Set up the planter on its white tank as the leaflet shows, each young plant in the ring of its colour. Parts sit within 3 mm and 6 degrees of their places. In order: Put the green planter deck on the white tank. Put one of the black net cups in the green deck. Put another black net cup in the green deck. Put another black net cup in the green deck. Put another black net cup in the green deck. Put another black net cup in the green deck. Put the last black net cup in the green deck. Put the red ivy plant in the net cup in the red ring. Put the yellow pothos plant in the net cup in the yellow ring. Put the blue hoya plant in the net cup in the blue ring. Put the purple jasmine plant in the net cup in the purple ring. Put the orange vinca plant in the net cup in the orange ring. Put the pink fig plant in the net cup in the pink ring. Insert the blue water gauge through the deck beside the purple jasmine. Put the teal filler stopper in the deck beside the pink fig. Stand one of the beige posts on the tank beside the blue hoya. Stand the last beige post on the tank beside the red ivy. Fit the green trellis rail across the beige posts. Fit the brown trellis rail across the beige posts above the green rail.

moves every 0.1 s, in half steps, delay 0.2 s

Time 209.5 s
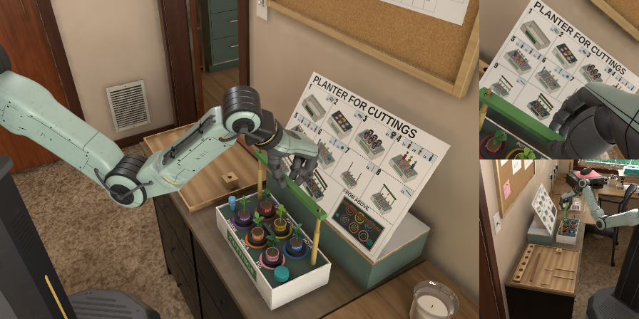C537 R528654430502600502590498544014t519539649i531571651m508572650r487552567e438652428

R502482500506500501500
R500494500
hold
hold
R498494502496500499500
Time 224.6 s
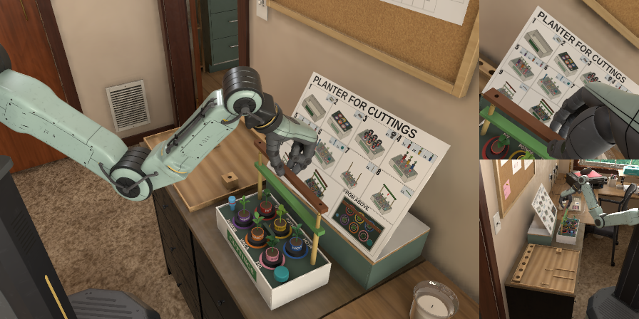C537 R526649433499600499589501546014t519540649i530572650m508572650r487552568e441649430

hold
hold
R500510500
R500518500t501509497i500496499m500496498
R500514500t500503499i500499499m500499499
R500506500t500499500i500501500m500501500
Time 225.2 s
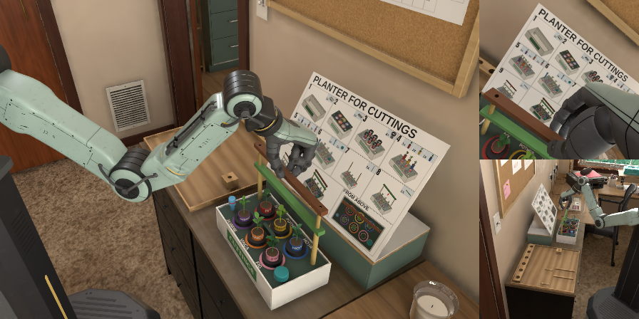C537 R526651433499600499589501546014t519540649i530572650m508572650r487552568e440651430

hold
Rt500499500i500501500m500501500
Ri500501500m500501500
Rt500497500i500503500m500503500
Rt500495500i500505500m500505500r500498503
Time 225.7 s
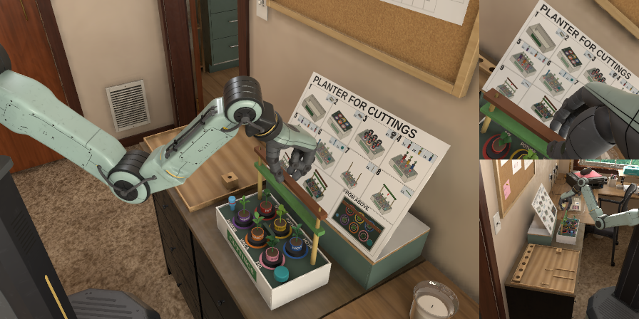C537 R526652433499600499589501546017t519538649i531574650m508574650r487552568e440651430

Rt500496500i500504500r500499506
Rr500499506
R500490500r500499506
R500468500r500498505
R494452501502500498500t500498500i500503500m500502500r500498505
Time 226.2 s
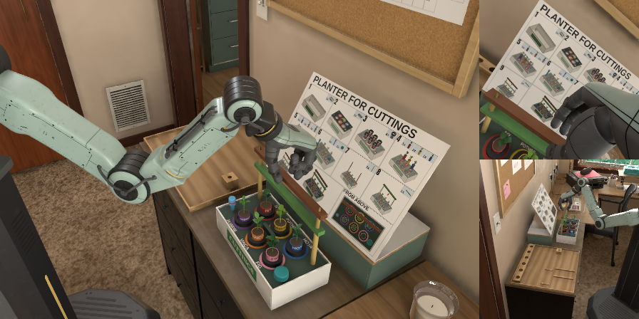C537 R526652433499600499589501546027t519533649i531578650m509579650r487550574e440651430

R478454499503500493500t500495500i500506500m500506500r500499503
R457464498505500491500t500491500i500509500m500509500
R435476498508500485500t501490500i500510500m500510500
R417486496511500480500t501489500i500511500m500510500
R405494498513500480500t500492500m500508500
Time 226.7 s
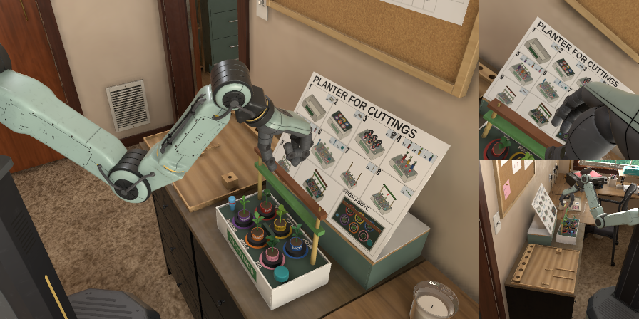C537 R520641433505600502589494546041t519526649i531586650m509586650r487548580e437653427

R400500497513498480500t500495500
R400506497513498478500
R405512498513500480500
R415520499511500482500
R431526498510498486500
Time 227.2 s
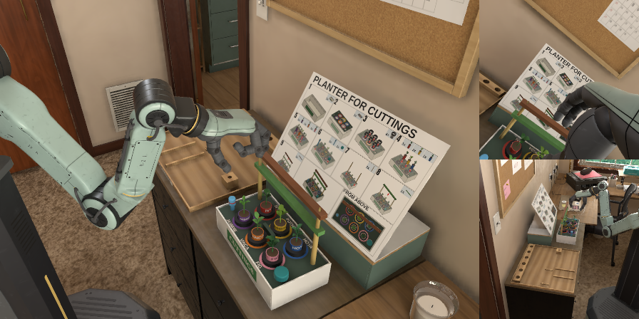C537 R495640433527595513584470544060t519517649i531595650m509596650r487548580e416672424

R458528500507498493500
R482524501
R494514499500500500500
hold
R500500500
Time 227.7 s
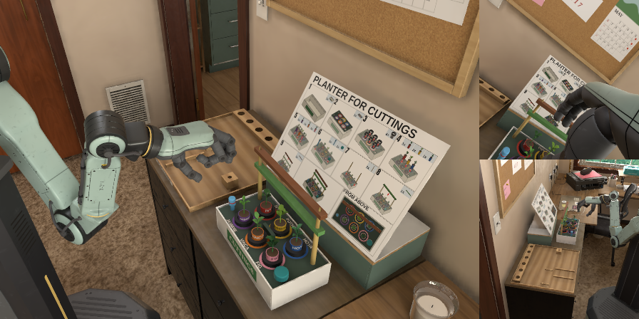C537 R483646433536591519581460542060t520517649i531595650m509596650r487548580e402680426

hold
hold
hold
hold
hold
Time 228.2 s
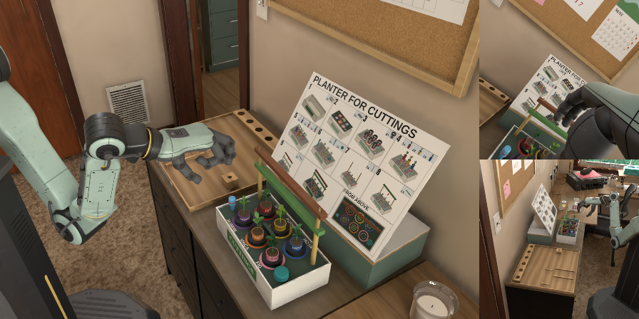C537 R483646432536591518581460542060t520517649i531595650m509596650r487548580e402680426

hold
hold
hold
hold
hold
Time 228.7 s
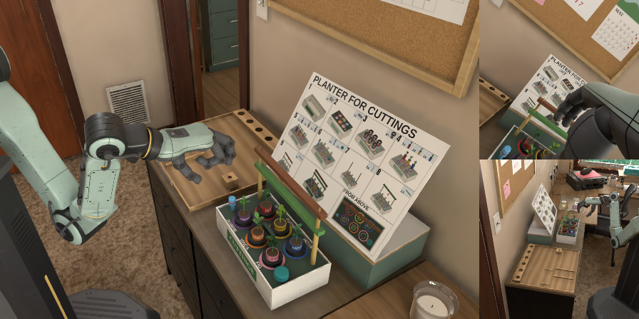C537 R483646432536591518581460542060t520517649i531595650m509596650r487548580e402680426

done
